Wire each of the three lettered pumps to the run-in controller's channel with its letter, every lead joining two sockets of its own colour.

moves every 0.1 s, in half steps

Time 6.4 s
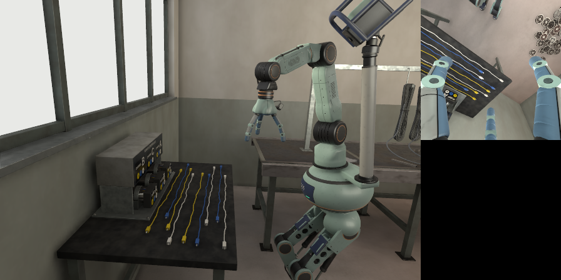C514 R553559504500600501507501400142t500418647i571541647m429541647e622475553

hold
B502498499
B507493496
B514486493
B520479489
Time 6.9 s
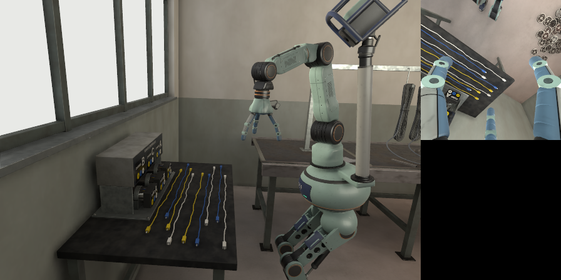C514 R549559509500600501505501400142t500418647i571541647m429541647e619475556

B525474486
B530469484
B532467483
B533465482
B533465482
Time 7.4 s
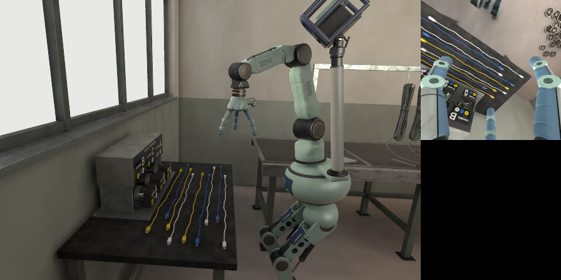C514 R528559532501600501499501400142t500418647i571541647m429541647e602475573

B531467482
B528471484
B523476487
B518482490
B512488494
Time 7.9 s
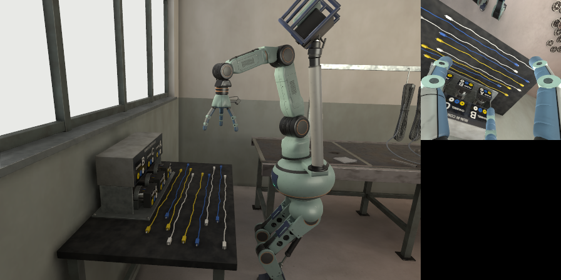C514 R512559551501600500494500400142t500418647i571541647m429541647e587475589

hold
hold
hold
R502502499 B501499500
R499510503e500510500
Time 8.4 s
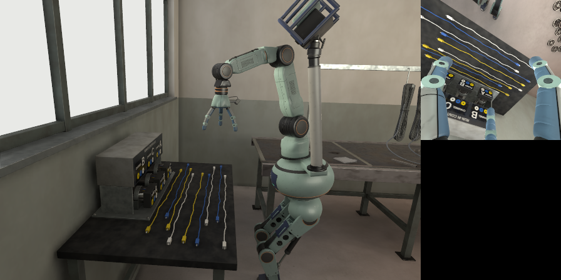C514 R512559551500600501494501400142t500418647i571541647m429541647e586475590

R499522503e500522500
R502530499e500536500
R503536496500500500500e501542502
R500546500e498546501
R498552501e498544501
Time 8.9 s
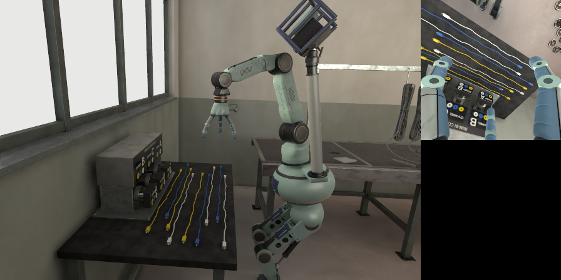C514 R512570552501600501494501400142t500418647i571541647m429541647e586484591

R498548501e498542501
R500540500e500540500
R500538500e501540502
R500540500e498540501
R497540499e498540501
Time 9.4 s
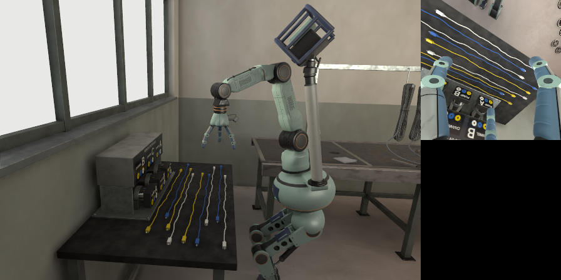C514 R512582552501600501494501400142t500418647i571541647m429541647e585495591

R497542499e498540501
R500544500e499540503
R500542500e499540503
R498540501e497540504
R498540501e497542504
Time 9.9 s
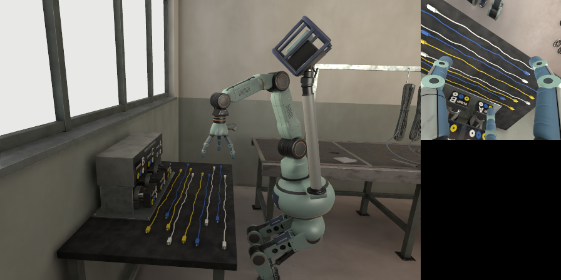C514 R511593552501600501494501400142t500418647i571541647m429541647e585506592

R500542500e497542504
R500540500e498542505
R500540500e496542506
R500542500e496544506
R500542500e496544506
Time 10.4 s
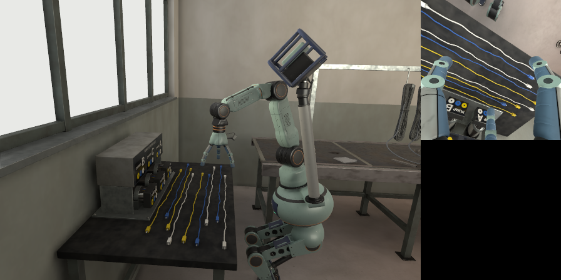C514 R511604552501600501494501400142t500418647i571541647m429541647e584518593

R500538500e497542508
R500538500e497542508
R500536500e497542508
R502526499e500540509
R502516499e501526506
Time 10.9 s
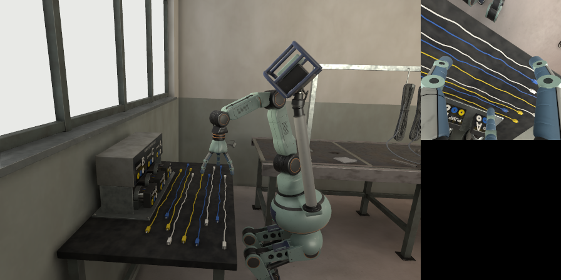C514 R512613552501600501494501400142t500418647i571541647m429541647e583529595

Re502510504
hold
R500502500
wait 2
E502499
E518495
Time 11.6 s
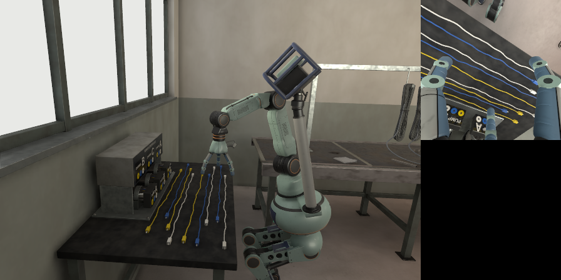C514 R512613551501600501494501400142t500418647i571541647m429541647e583530595

E545489
E571482
E581480
E568483
hold
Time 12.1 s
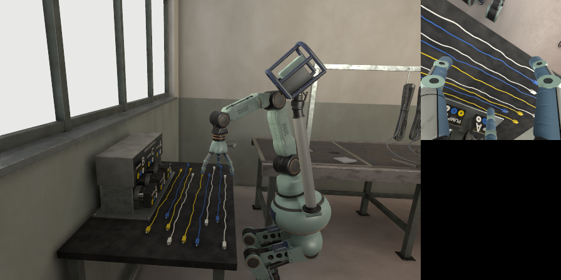C514 R512614551501600501494501400142t500418647i571541647m429541647e583530595

hold
hold
hold
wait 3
Rt500504500i495497500m505497500
Rt500517505i482490505m518490505
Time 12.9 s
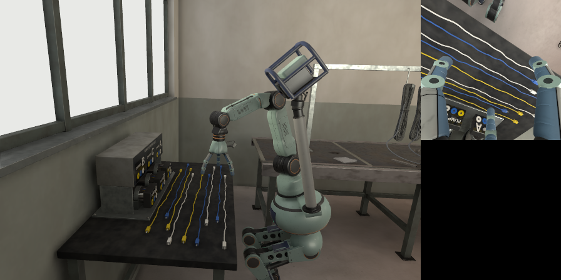C514 R512614551501600501494501400142t500419647i570540647m430540647e583530595

Rt500539507i474485506m526485506
Rt500539506i474485504m526485504
Rt500542499i474485501m526485501
Rt500544488i474485498m526485498
Rt500543481i477487495m523487495
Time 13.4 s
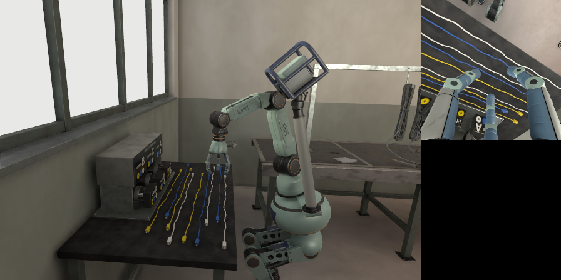C514 R512614551501600501494501400050t500477651i533519652m467519652e583530595

Rt500539473i484490495m516490495
Rt500532467i491495496m509495496
Rt500524471
Rt500514481
Rt500505488
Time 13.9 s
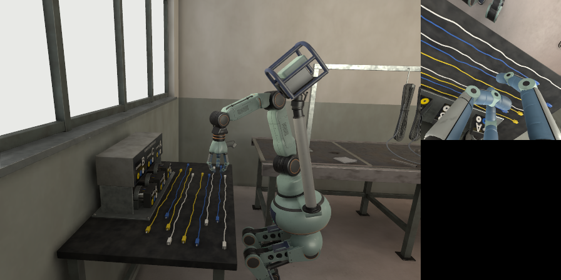C514 R512614551501600501494501400028t500527609i517510647m483510647e583530595

R500500502
R495502510t500500495
R485506521502500500500
R474510538506500500500t500499498
R463512555508500499500
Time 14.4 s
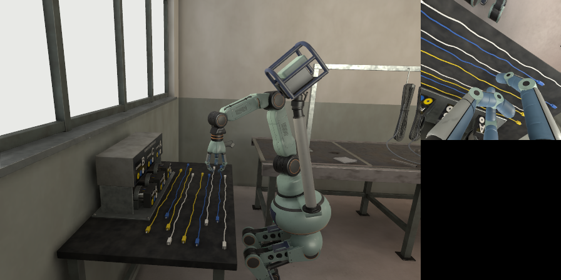C514 R509615556501600502494502400029t500528601i517510647m483510647e582530595

R452516569510502501500
R445520580512502501500
R443520582512500499500
R443520584512500499500t500501501
R443520584514500501500
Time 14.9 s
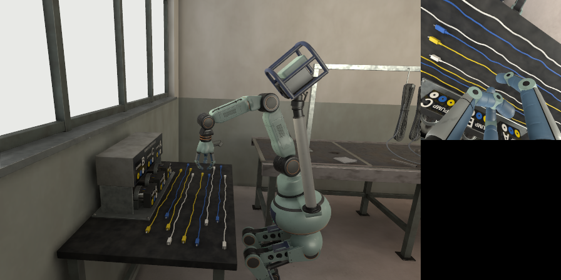C514 R495620577502599512493512401028t500528601i517510647m483510647e574534594

R443520584514500501500t500501502
R443520582514502501500
R443520582512502501500
R443520584512500501500
R443520584514500501500
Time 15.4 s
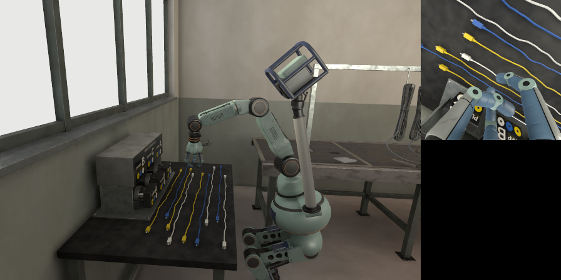C514 R479625600502597522493522403029t500529602i517510647m483510647e561540596

R443520584514500501500
R443520582512500499500
R441520584512500499500
R443522582514500501500
R451524573512500501500
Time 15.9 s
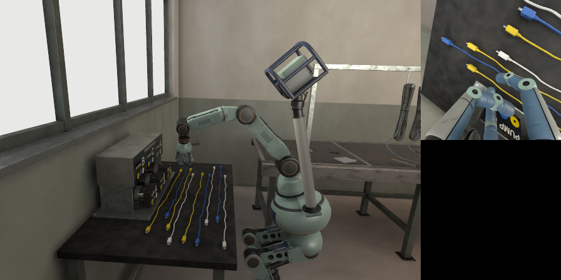C514 R464630623503594533493533406029t500529603i517510647m483510647e547551600

R456526563512500501500
R467528544510500501500
R480528527508500501500
R491522513
R496516504
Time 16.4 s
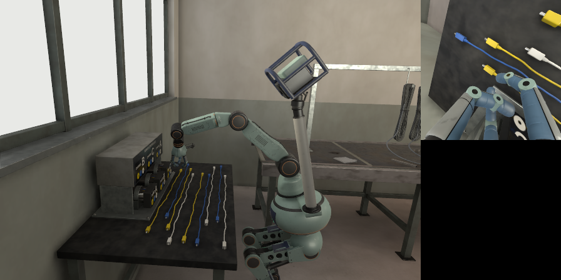C514 R457637634503592540492540409029t500529603i517510647m483510647e539560603

R498508500502500500500
hold
hold
hold
hold
R503510508
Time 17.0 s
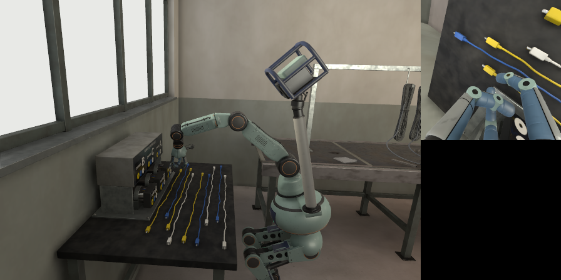C514 R456638634503591540492541409029t500529603i517510647m483510647e539560603

R503518516
R504526524
R504532526
R503530520
R501520510
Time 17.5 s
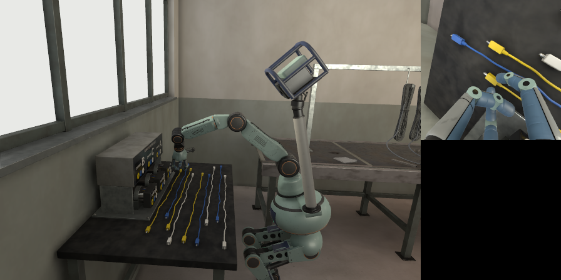C514 R457645640503591540492540409029t500529603i517510647m483510647e538562605

R500512506
R500508504
hold
R500502500
hold
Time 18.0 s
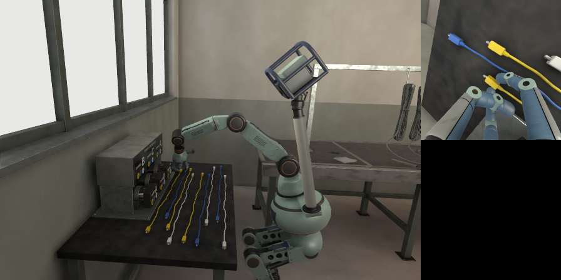C514 R457647640503591540492541409029t500529603i517510647m483510647e537562605

hold
hold
Ri491495500m513492497
Ri488493499
Ri486492497
Ri483491493m514494495
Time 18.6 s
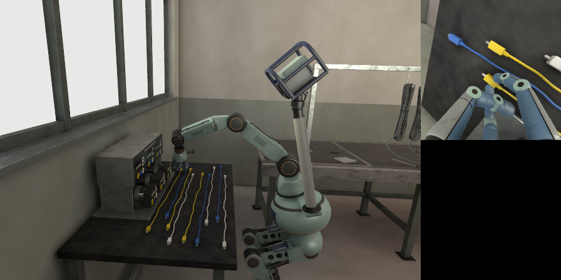C514 R457647640503591540492541409021t500529603i513505648m488504647e537562605

Ri481493492m519495493
Ri483495492m520497493
hold
Ri482497492m518499492
hold
